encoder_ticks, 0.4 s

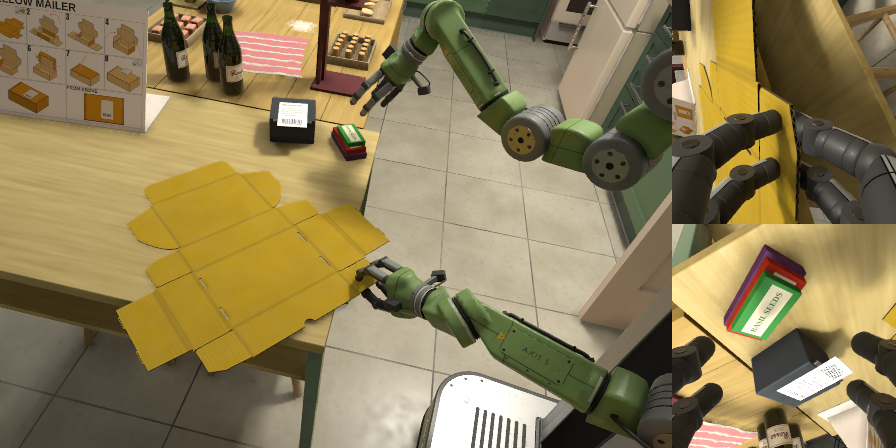R joints 29 9 54 58 57 -118 -56, 616 -414 938, 49 6 -87, 25 95 21, 89, tips 18 -53 146, 18 52 147, -18 53 147, -18 -53 147. L joints -20 -51 58 78 34 -32 -22, 478 1 785, 73 -47 -50, -41 27 -87, 0, tips 18 7 146, 18 -8 146, -18 -9 146, -18 6 146. Torso joints 654. Base. Camera 401 626 1538, 18 -69 -70, -94 -33 9
2383,2150,2665,2706,2701,702,1411,89,18,-53,146,18,52,147,-18,53,147,-18,-53,147,1824,1467,2713,2932,2434,1680,1802,0,18,7,146,18,-8,146,-18,-9,146,-18,6,146,654,0,0,2048

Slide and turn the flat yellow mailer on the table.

2383,2151,2664,2705,2701,702,1410,90,18,-53,146,18,53,147,-18,53,147,-18,-53,147,1645,1475,2758,2872,1906,1697,2403,0,18,-9,138,18,14,135,-18,14,134,-18,-16,134,654,0,0,2048
